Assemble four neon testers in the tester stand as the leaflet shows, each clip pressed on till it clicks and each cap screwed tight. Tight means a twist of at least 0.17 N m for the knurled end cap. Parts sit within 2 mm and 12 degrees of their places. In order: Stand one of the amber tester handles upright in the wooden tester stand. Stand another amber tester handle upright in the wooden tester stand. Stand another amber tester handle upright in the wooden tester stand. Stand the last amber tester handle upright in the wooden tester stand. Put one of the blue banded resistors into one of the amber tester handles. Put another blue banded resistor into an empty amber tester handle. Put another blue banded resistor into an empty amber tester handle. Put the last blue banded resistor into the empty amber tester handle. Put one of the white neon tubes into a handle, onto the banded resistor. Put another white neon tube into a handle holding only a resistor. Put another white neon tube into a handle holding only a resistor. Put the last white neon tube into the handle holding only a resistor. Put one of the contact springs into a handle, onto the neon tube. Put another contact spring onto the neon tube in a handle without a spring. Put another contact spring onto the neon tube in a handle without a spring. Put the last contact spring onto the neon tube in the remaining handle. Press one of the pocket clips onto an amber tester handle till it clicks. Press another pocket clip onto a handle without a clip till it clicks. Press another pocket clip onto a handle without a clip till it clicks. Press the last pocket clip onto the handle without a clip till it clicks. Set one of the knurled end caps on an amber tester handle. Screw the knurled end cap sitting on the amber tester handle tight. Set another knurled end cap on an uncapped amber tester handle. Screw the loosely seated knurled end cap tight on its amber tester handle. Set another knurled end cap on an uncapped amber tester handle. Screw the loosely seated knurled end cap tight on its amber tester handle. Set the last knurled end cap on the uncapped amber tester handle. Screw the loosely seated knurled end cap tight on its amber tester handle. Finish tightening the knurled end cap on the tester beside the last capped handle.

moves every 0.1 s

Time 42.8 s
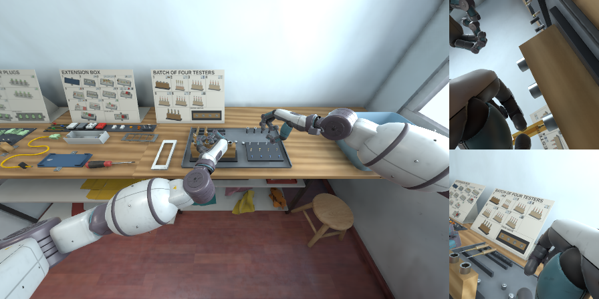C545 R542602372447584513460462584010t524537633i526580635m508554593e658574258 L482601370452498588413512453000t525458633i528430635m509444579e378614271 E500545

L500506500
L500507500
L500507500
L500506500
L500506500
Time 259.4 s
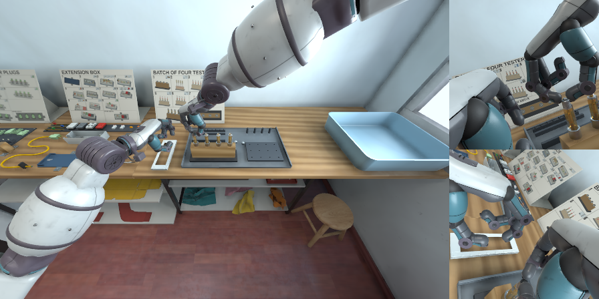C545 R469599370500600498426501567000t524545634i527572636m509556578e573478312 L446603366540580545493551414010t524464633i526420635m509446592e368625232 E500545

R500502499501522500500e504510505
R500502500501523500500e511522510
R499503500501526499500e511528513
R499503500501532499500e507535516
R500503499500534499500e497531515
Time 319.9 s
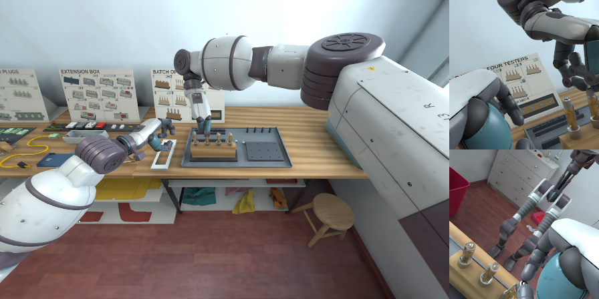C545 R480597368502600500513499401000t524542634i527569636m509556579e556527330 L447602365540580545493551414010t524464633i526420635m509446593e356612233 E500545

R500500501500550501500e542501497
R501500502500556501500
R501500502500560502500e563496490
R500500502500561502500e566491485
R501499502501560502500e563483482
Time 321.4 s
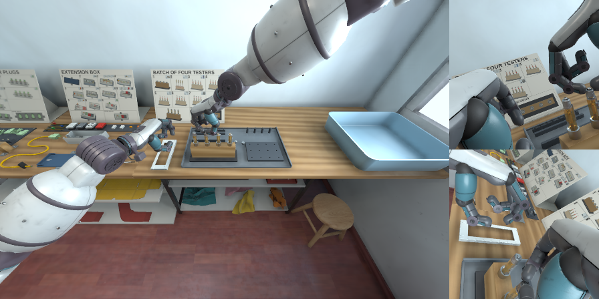C545 R481598370499600499418500557001t523541633i527569636m509556579e579474308 L447603365540580545493551414010t524464633i526420635m509446593e356612233 E500545

R500501499501512499500e467474489
R500501499500510499500e477483492
R500501499500510499500e483488494
R500501498500510499500e490493496
R500500499501511500500
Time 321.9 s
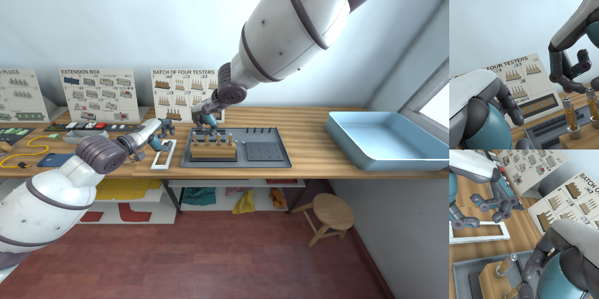C545 R481598370500600499429500570000t523542633i527569636m509556579e569466305 L447603365540580545493551414010t524464633i526420635m509446593e356612233 E500545

R500500499501511500500
R500500500501511500500
R499500499500510500500e507507504
R499500499500513499500
R499500499500526499500e498506505
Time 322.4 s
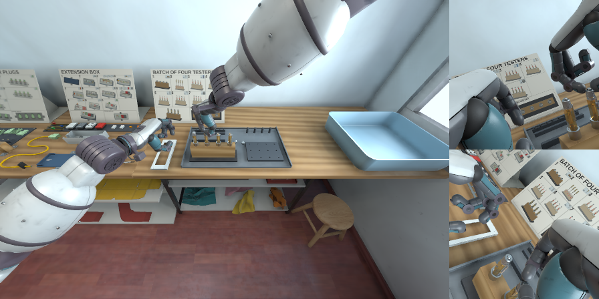C545 R481598370500600499447501585000t523542633i527569636m509556579e573469306 L447603365540580545493551414010t524464633i526420635m509446593e356612233 E500545

R500500499500540500500e487505506
R500500499501550500500e467499505
R500500498501556499500e449496503
R499500498501557498500e450505508
R499500498500554498500e472528520
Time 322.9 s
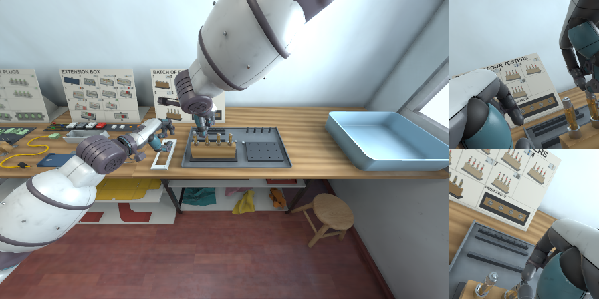C545 R482598370499600500525500597000t524542634i527569636m509556579e559470309 L447603365540580545493551414010t524464633i526420635m509446593e356612233 E500545

R499500499500552498500e492553532
R501501499499553499500e490557531
R500501499499553499500e477546523
R498500498499551498500e476540518
R498500498499546498500
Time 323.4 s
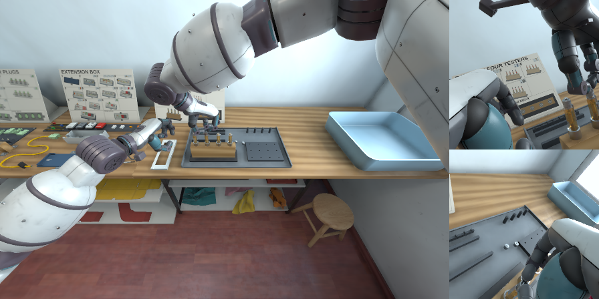C545 R482598369499600500595500532000t524542633i527570636m509556579e553493321 L447603365540580545493551414010t524464633i526420635m509446593e356612233 E500545

R500501499499536498500e479520507
R500501500500526498500e479508502
R500500499500516499500
R499500499500509499500
R500500500499504500500
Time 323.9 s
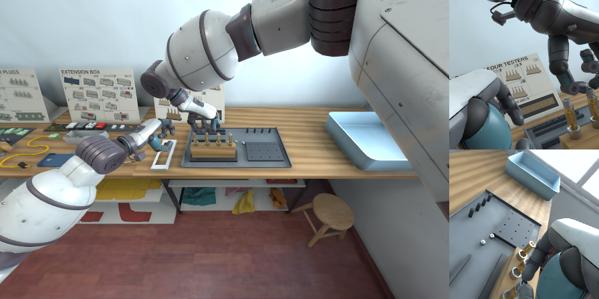C545 R482598368501600501600499498000t524542633i527570636m509556579e546499323 L447603365540580545493551414010t524464633i526420635m509446593e356612233 E500545

hold
hold
R500500500500500499500
hold
hold
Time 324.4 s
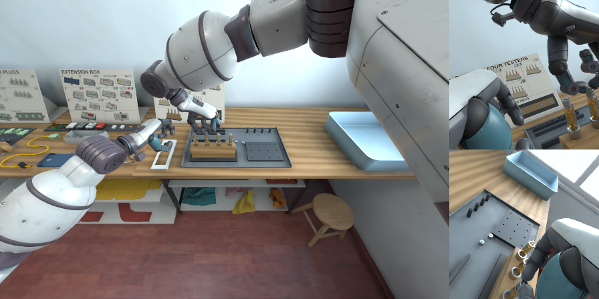C545 R482598368502600500600498497000t524542633i527570636m509556579e546499323 L447603365540580545493551414010t524464633i526420635m509446593e356612233 E500545

R500500500500503500500t501504498i501496498
R500500499500506500500t500499500i500499500
R500500500500503500500i500501500
R500500500500496500500t500499500
R500500500500485500500t500499500i500502500e505491497
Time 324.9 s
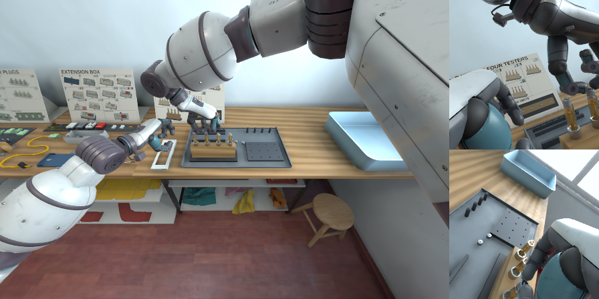C545 R482598368502600500600498497002t524541633i527570636m509556579e545500323 L447603365540580545493551414010t524464633i526420635m509446593e356612233 E500545

R501500500500474500500t500497500i499505500m500499504
R501500501500462500500i499506500m500499507e519482494
R502500501500453501500t500499500i499504499m500500507e536493498
R502499501500446501500t500501500m500500508e554506501
R502501501500443501500m500500507e563514501
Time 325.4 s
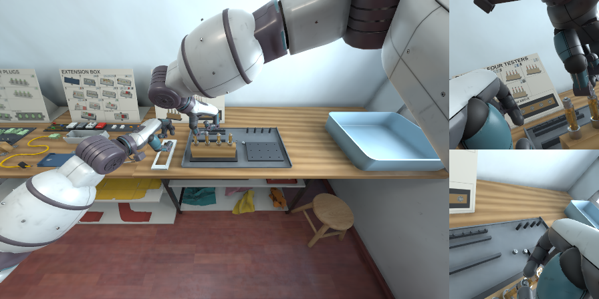C545 R482598369502600499574499567006t524539633i526576635m509554589e559496323 L447603365540580545493551414010t524464633i526420635m509446593e356612233 E500545

R501500503501442501500
R500500502501442501500m500500503e561501490
R499499501500441502500e561500486
R499500500500442502500
R500499501500447502500e553508486
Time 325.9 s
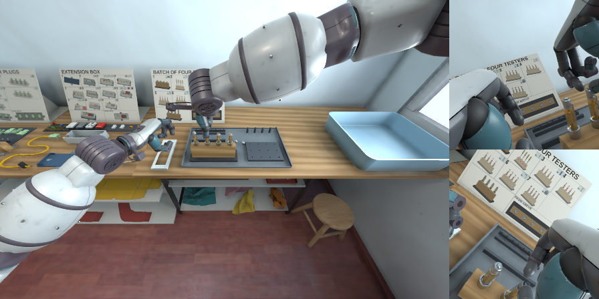C545 R481598369502600500483500599005t524540633i526576635m509554593e587498318 L447602365540580545493551414010t524464633i526420635m509446593e356612233 E500545

R501500501500454502500
R500499502499459502500e529504490
R499501501499465502500
R499499501499470502500
R500500501499472502500
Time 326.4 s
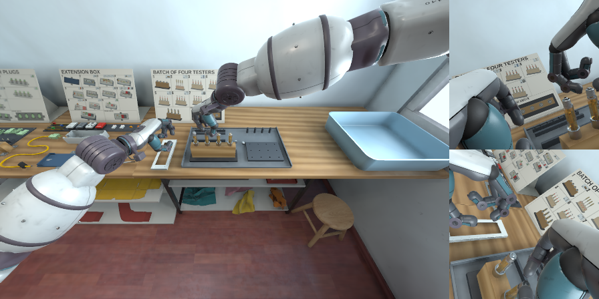C545 R481598369501600500427501568005t524540633i526576635m509554593e600500314 L447603365540580545493551414010t524464633i526420635m509446593e356612233 E500545

R500499502499473502500
R500501501499473501500
R500500501499473501500
R499501501499472501500
R499500501499472501500
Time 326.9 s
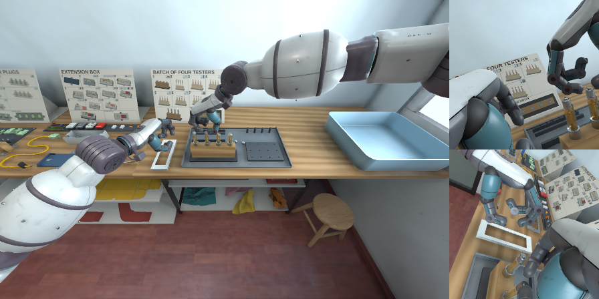C545 R480598370500600500405500531005t524540633i526576635m509554593e605514316 L447603365540580545493551414010t524464633i526420635m509446593e356612233 E500545

R499501500499469500500
R500500500499464500500
R499501499499460500500e477535514
R499501500499455500500
R498501499499449499500e452521519
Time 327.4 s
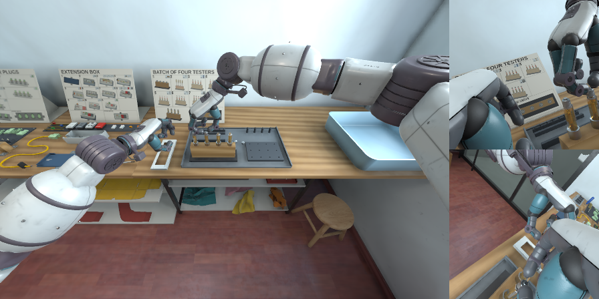C545 R480597369499600500405499468005t524540633i526576635m509554593e598533322 L447603365539580545493551414010t524464633i526420635m509446593e356612233 E500545

R498501498499445499500
R497500498499442498500e436506517
R499501498499441498500
R499500498499441497500e434495511
R500500498499446497500
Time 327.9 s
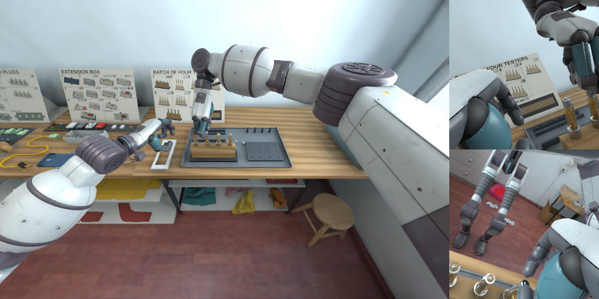C545 R480598369498600499486499401005t524540633i526576635m509554593e570538329 L447603365539580545493551414010t524464633i526420635m509446593e356612233 E500545

R499499498500451497500e453479503
R500500499500461497500e466476500
R501498499501471497500e475470499
R501500499501482498500e485480499
R501499500501489499500
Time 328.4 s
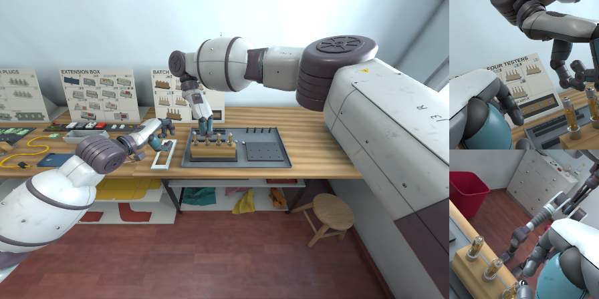C545 R480598368500600500539499408005t524540633i526576635m509554593e554528330 L447603365540580545493551414010t524464633i526420635m509446593e356612233 E500545

R501501500500495499500
hold
hold
hold
Rt500502500i500498500
Rt500505500i501495500
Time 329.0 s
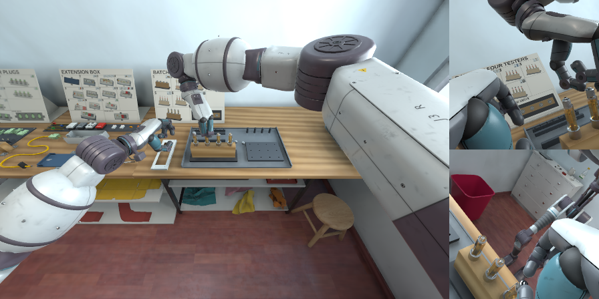C545 R480598368501600499541499409003t524541633i527575635m509554593e553527330 L447603365540580545493551414010t524464633i526420635m509446593e356612233 E500545

hold
R499500501t500504500i500495500
Rt500499500i500498500
R500500500t500501499i500498499m500500499
Rt501504497i501496497m500500496
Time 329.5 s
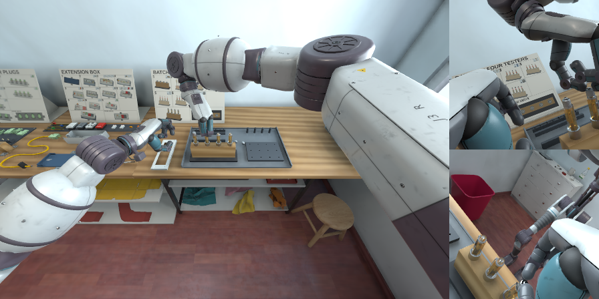C545 R480598368501600499541499409000t524543633i527571635m509554592e553527330 L447603365540580545493551414010t524464633i526420635m509446593e356612233 E500545

Rt501507497i501495497
R500500500500502500500m500500496
R500500500500510500500t501508497i501493497m500500496e504498500
R500500501500520500500m500500496
R500500501500531500500m500500496
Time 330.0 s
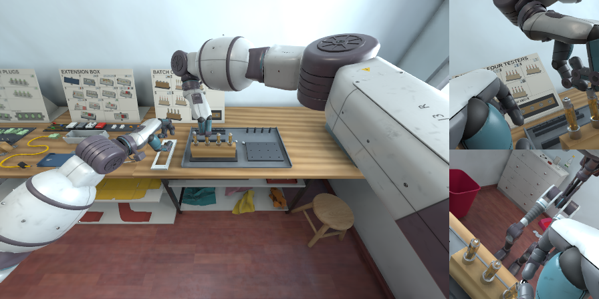C545 R480598368501600500524499403000t524543634i527571636m509555585e555527330 L447603365540580545493551414010t524464633i526420635m509446593e356612233 E500545

R500500501500542501500m500500496e532505499
R500500502500551501500
R500500502500557501500m500500496e555498493
R500500501500560502500
R501500501500561502500e565490486
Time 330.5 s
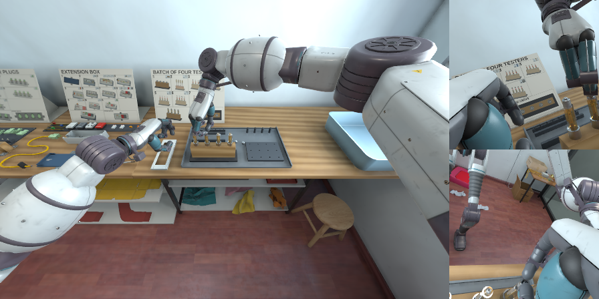C545 R479598369502600500436501423000t524543634i527571636m509555580e576527328 L447603365540580545493551414010t524464633i526420635m509446593e356612233 E500545

R501500501500561503500m500501499e565484481
R501500501501559503500e556473479
R501499501501553503500
R501500500501547502500e526457481
R500501499500541502500e510447482
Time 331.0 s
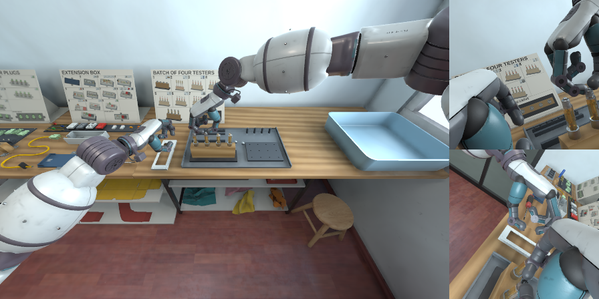C545 R480598370502600499400502505000t524543634i527571636m509556579e598513319 L446603365540580545493551414010t524464633i526420635m509446593e356612233 E500545

R500500499501535502500
R499500499501531501500
R499500499501529501500e458425482
R499501498501526500500
R499501499501519500500
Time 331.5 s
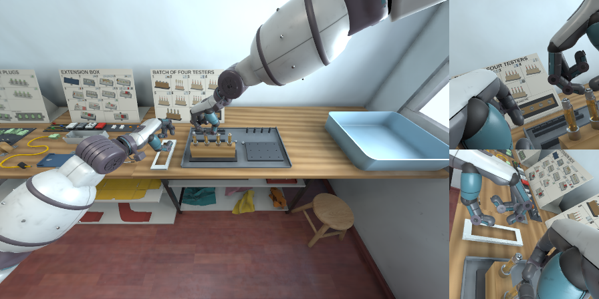C545 R480598370500600499414500551000t523543634i527571636m509556579e584479310 L446603365540580545493551414010t524464633i526420635m509446593e355612233 E500545

R499501499501514499500e454458485
R500501500501512500500e465472488
R500501499500511500500e473480491
R500501499500511499500e482488494
R500501499500511499500
